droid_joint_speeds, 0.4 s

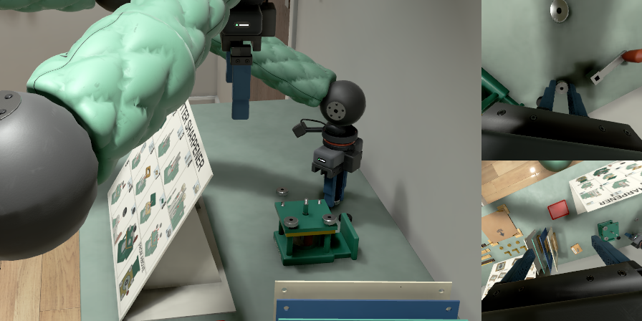R joints 100 37 -85 107 -79 99 -109, 722 -84 442, 0 0 -100, 0 100 0, 110. L joints 82 37 -106 65 93 -69 -16, 959 350 24, 0 0 -100, 70 71 0, 23. Torso joints 742. Camera 646 -1041 845, 8 88 -46, 100 -7 2

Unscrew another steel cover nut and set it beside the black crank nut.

[0.00, 0.00, 0.00, 0.00, 0.00, 0.00, 0.00, 0.00, -0.02, -0.01, 0.01, -0.03, 0.00, 0.01, -0.02, 0.70, 0.000]
